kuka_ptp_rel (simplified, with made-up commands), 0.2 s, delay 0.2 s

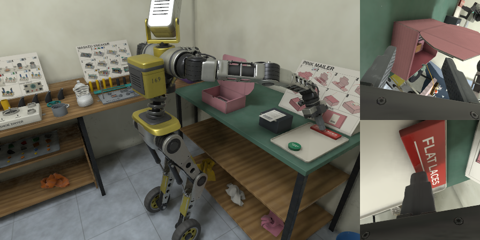R joints 84 41 -121 40 80 -60 -69, 559 -556 38, 8 -51 -85, 98 -12 17, 0. L joints 75 36 -81 30 142 -94 -13, 557 252 152, -8 -87 -50, -2 -50 87, 64. Torso joints 418. Base. Camera -533 -935 642, 49 72 -48, 81 -59 -6

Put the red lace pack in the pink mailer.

R: PTP_REL {A1 -0.64, A2 0.32, A3 0.02, A4 0.69, A5 -0.43, A6 0.58, A7 0.84}
R: GRIP(0.2)
L: PTP_REL {A1 0.02, A2 -0.18, A3 -0.03, A4 -0.27, A5 -0.02, A6 -0.07, A7 -0.05}
